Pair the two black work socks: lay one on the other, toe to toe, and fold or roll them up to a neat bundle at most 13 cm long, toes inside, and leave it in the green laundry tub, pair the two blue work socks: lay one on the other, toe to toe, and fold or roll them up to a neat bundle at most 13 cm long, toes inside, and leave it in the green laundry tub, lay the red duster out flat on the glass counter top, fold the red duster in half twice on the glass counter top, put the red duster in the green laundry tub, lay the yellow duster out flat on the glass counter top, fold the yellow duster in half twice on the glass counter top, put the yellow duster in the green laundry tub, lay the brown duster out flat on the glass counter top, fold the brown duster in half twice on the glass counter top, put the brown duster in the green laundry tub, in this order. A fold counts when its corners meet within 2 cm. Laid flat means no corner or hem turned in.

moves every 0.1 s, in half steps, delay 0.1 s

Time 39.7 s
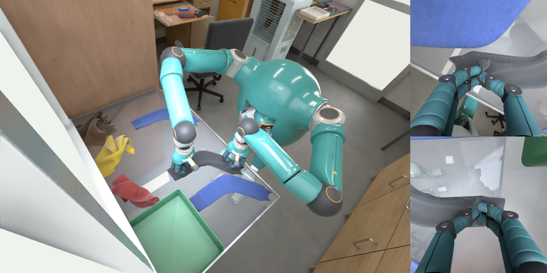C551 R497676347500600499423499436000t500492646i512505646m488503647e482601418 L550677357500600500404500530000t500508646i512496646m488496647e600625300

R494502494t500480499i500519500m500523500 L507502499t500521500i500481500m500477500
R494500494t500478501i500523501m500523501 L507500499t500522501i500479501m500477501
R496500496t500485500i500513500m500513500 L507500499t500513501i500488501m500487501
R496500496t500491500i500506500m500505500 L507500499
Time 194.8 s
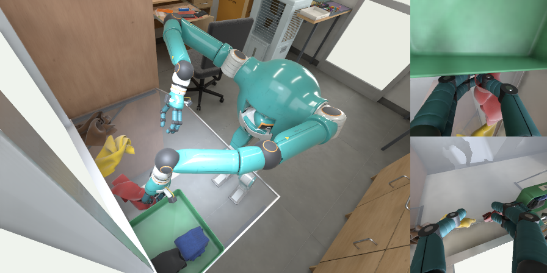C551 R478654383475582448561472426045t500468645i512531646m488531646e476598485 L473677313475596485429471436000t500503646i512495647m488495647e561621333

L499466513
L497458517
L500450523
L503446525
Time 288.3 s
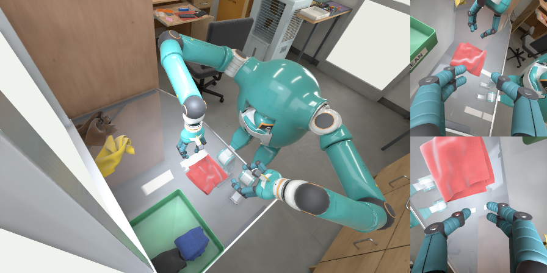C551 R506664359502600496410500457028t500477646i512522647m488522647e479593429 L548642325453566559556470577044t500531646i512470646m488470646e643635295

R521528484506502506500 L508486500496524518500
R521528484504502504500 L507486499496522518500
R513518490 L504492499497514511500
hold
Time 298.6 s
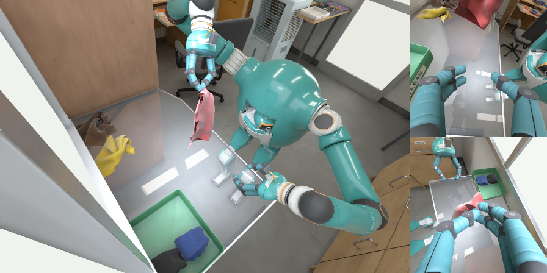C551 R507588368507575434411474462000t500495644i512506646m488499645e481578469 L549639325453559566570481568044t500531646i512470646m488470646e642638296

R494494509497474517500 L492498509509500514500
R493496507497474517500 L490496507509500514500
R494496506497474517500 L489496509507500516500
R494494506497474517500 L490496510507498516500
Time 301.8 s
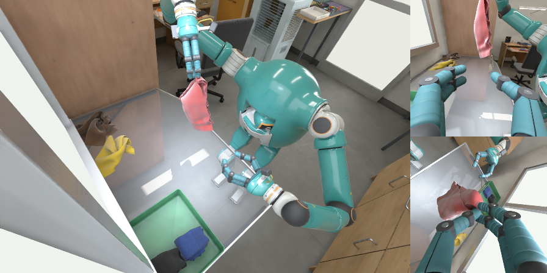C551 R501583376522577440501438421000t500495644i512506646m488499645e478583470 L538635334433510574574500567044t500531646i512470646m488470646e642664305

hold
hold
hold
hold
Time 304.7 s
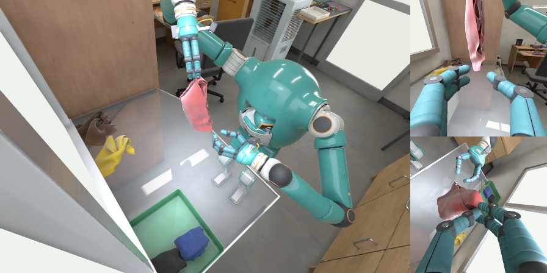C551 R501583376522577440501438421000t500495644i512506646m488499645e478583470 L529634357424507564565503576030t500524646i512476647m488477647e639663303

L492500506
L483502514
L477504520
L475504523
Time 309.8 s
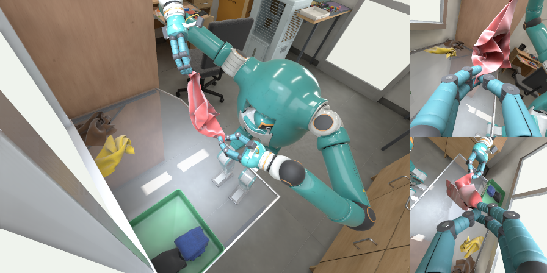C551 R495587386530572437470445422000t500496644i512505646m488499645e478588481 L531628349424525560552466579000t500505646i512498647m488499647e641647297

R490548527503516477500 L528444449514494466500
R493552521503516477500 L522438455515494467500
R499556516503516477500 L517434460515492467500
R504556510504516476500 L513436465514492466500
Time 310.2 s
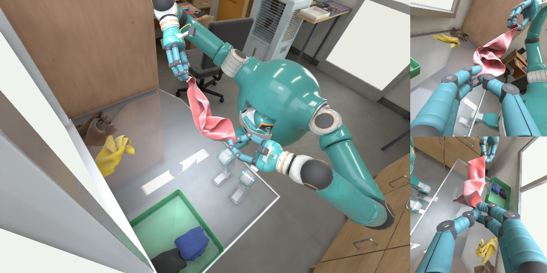C551 R494598391535568435453453425000t500496644i512505646m488499645e480594492 L537616338429537560537447576000t500504645i512498647m488500646e643634295

R507552504504514476500 L508440472514492466500
R511548497504514479500 L504444476514492469500
R514544494503516480500 L501448482514492469500
R516538493503514480500 L501454487513492470500
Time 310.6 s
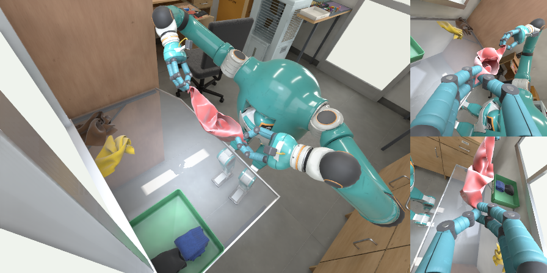C551 R496608391538564433438464430000t500496644i512505646m488499645e483597498 L539603332435546561517432571000t500504645i512498647m488500646e638622294

R516532490503514480500 L501460490513492470500
R514526489503514480500 L499466490513494473500
R513522487503512483500 L497472492511494475500
R513518487501510484500 L499476493510494479500
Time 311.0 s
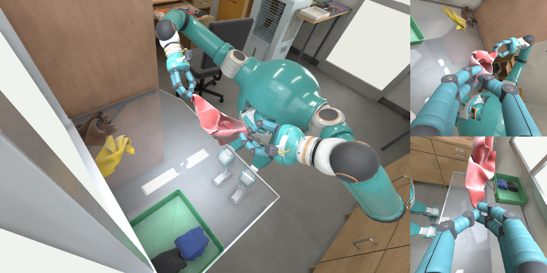C551 R499615389540560430426476437000t500496644i512505646m488499645e484598501 L539595330443553563499423564000t500504645i512498647m488500646e631614295

R513514490503510486500 L500480494508496480500
R508512491501508487500 L500484497508496483500
R507510493500506492500 L500488497506496486500
R504504496500504494500 L499492499503498492500
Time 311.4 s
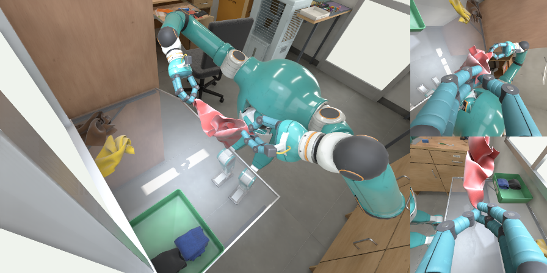C551 R501618386541556428420485442000t500496644i512505646m488499645e484598501 L539591329449557564484420558000t500504645i512498647m488500646e625608296

R501500499
L500500500
hold
hold
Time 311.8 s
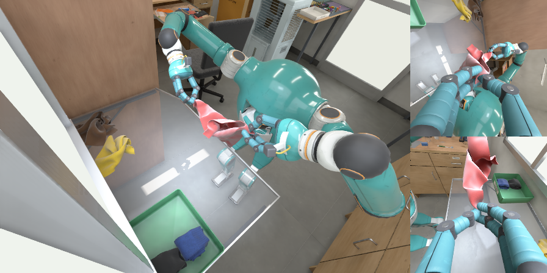C551 R501618386541556428419486443000t500496644i512505646m488499645e484599501 L539591329450558565483420558000t500504645i512498647m488500646e624607296

hold
hold
hold
hold
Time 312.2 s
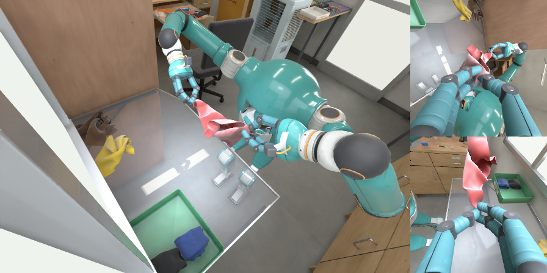C551 R501618386541556428419486443000t500496644i512505646m488499645e484599501 L539591329450558565483420558000t500504645i512498647m488500646e624608296

hold
hold
hold
hold
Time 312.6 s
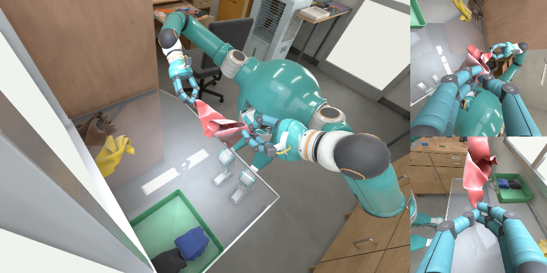C551 R501618386541556428419486443000t500496644i512505646m488499645e484599501 L539591329450558565483420558000t500504645i512498647m488500646e624608296

hold
L503498497
L504494493
L506492491
L504494493
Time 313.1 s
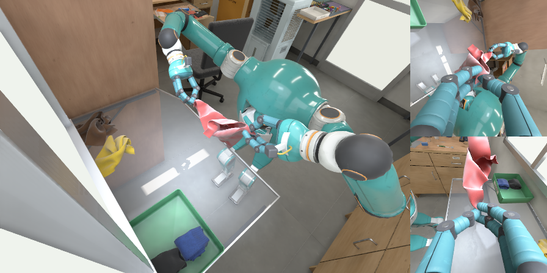C551 R501618386541556428419486443000t500496644i512505646m488499645e484599501 L540590328450557565483420558000t500504645i512498647m488500646e624607296

hold
L501498499
hold
hold
hold
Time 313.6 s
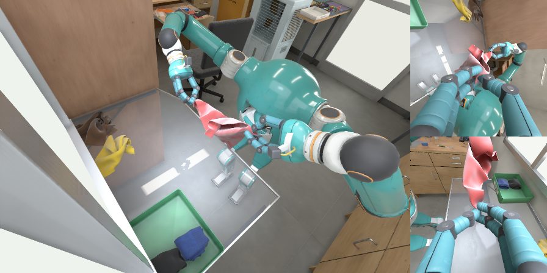C551 R501618386541556428419486443000t500496644i512505646m488499645e484599501 L540589327450558565483420558000t500504645i512498647m488500646e624607296

hold
Rt500517490i500485493m500488493 L500498497
Rt500505496i500497497m500500498 L501494496
Rt500485501i500515501m500516501 L503492497
Rt500475502i500523501m500529502 L501492499
R501504501t500474502i500524501m500526502 L500492500
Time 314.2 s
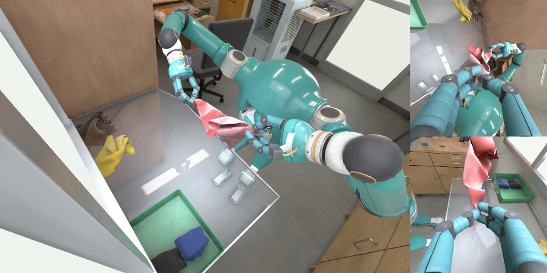C551 R501618386541556428419486443000t500494643i512508645m488503645e484599501 L541588327450557565483420558000t500504645i512498647m488500646e624606296

R501506504500502497500i500515501m500517501 L497492500
R501508504t500494500i500506500 L496494501
R501508504501502496500 L494494506
R501508504501502496500 L492494511499502501500
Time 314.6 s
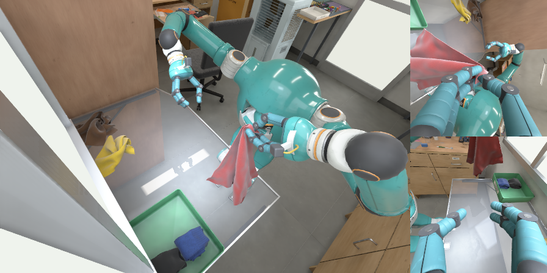C551 R502620387541555428419487443044t500469645i512530647m488529647e485599502 L540587327450558565483420558000t500504645i512498647m488500646e622605296

R500508506500502497500 L486492517496504501500
R500508506500502497500 L483494523494506500500
R500508506501502496500 L482494524493506501500
R501508504501502496500 L480494523494504503500
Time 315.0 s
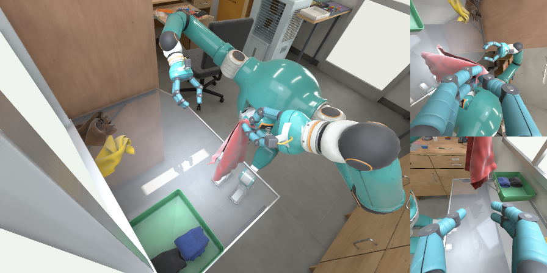C551 R502621388542555427418489445044t500469645i512530647m488530647e485599503 L538585330451559564485422561000t500504645i512498647m488500646e619604297

R504508504500502497500 L482494524494504503500
R503508506499502496500 L482494524494504503500
R500508506499502496500 L480494526493506501500
R500504503500502497500 L480494523494506500500
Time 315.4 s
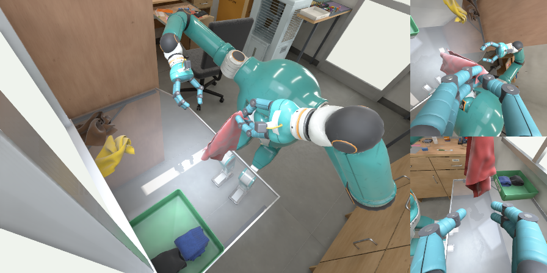C551 R502623389542553427416492446044t500469645i512530647m488530647e486599505 L534584335452561563489424565000t500504645i512498647m488500646e614602298

R500502500 L480494523496506501500
L482494524494504503500
L482494524494504503500e482484510
L490496516496504501500
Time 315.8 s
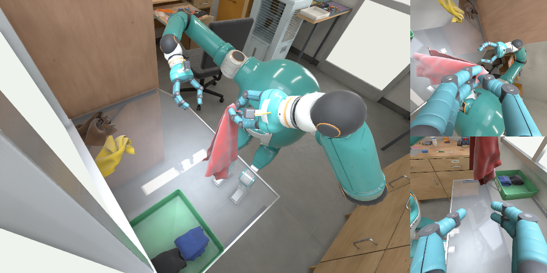C551 R502623389542553426416493447044t500469645i512530647m488530647e487599505 L529583341454563562492427568000t500504645i512498647m488500646e608600300

hold
hold
hold
hold
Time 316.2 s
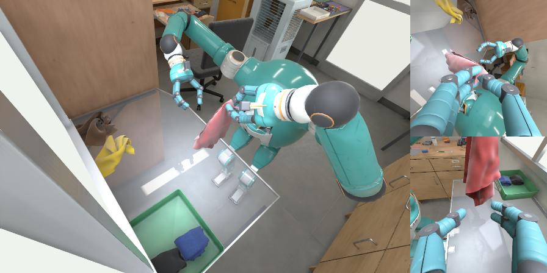C551 R502623389542553426416493446044t500469645i512530647m488530647e487599505 L528582343455564562494429570000t500504645i512498647m488500646e607598301

hold
hold
hold
hold
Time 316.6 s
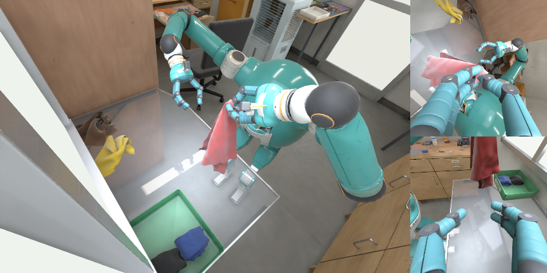C551 R502623389542553426416493446044t500469645i512530647m488530647e487599505 L528582342455564562494428570000t500504645i512498647m488500646e607598301

hold
hold
hold
hold
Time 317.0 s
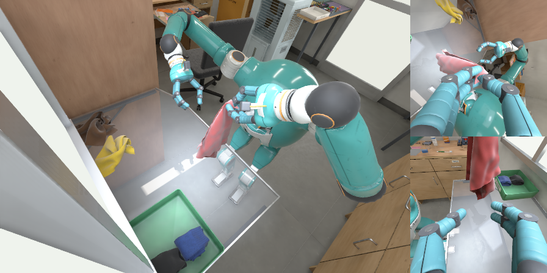C551 R502623389542553426416493446044t500469645i512530647m488530647e487599505 L528582342455564562494428570000t500504645i512498647m488500646e607598301

hold
hold
hold
hold
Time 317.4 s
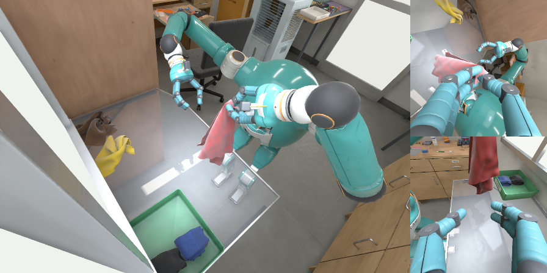C551 R502623389542553426416493446044t500469645i512530647m488530647e487599505 L528582342455564562494428570000t500504645i512498647m488500646e607598301

hold
hold
hold
hold
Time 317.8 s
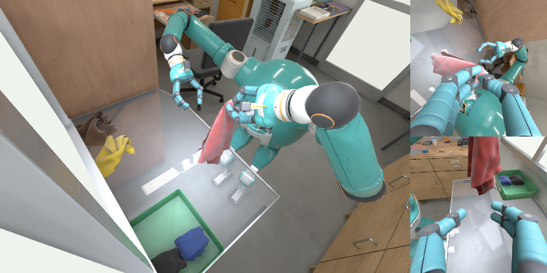C551 R502623389542553426416493446044t500469645i512530647m488530647e487599505 L528582342455564562494428570000t500504645i512498647m488500646e607598301

hold
hold
hold
hold
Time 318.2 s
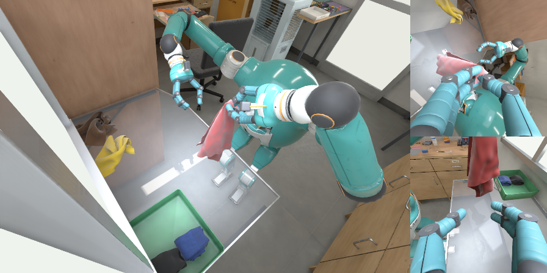C551 R502623389542553426416493446044t500469645i512530647m488530647e487599505 L528582342455564562494428570000t500504645i512498647m488500646e607598301

hold
hold
hold
hold
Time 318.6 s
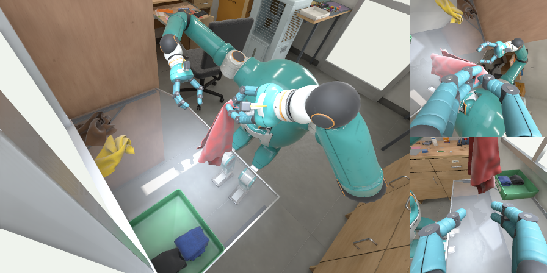C551 R502623389542553426416493446044t500469645i512530647m488530647e487599505 L528582342455564562494428570000t500504645i512498647m488500646e607598301

hold
hold
hold
hold
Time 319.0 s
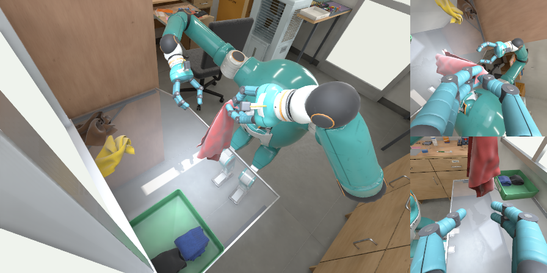C551 R502623389542553426416493446044t500469645i512530647m488530647e487599505 L528582342455564562494428570000t500504645i512498647m488500646e607598301

hold
hold
hold
hold
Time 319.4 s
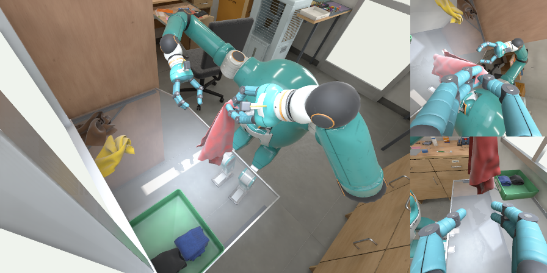C551 R502623389542553426416493446044t500469645i512530647m488530647e487599505 L528582342455564562494428570000t500504645i512498647m488500646e607598301

hold
hold
hold
hold
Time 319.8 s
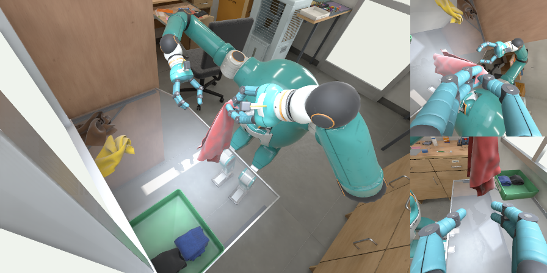C551 R502623389542553426416493446044t500469645i512530647m488530647e487599505 L528582342455564562494428570000t500504645i512498647m488500646e607598301

hold
hold
hold
hold
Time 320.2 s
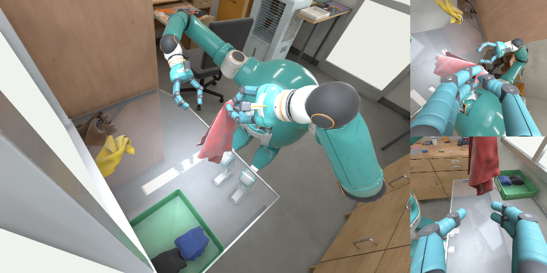C551 R502623389542553426416493446044t500469645i512530647m488530647e487599505 L528582342455564562494428570000t500504645i512498647m488500646e607598301

hold
hold
hold
hold
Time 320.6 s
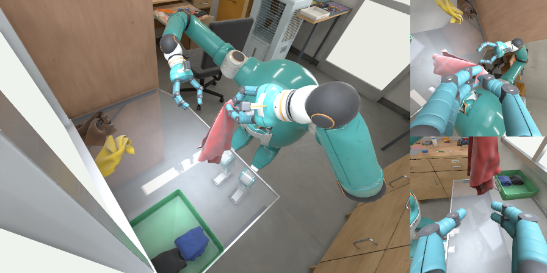C551 R502623389542553426416493446044t500469645i512530647m488530647e487599505 L528582342455564562494428570000t500504645i512498647m488500646e607598301

hold
hold
hold
hold
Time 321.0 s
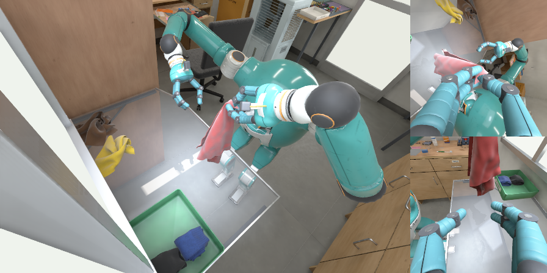C551 R502623389542553426416493446044t500469645i512530647m488530647e487599505 L528582342455564562494428570000t500504645i512498647m488500646e607598301

hold
hold
hold
hold
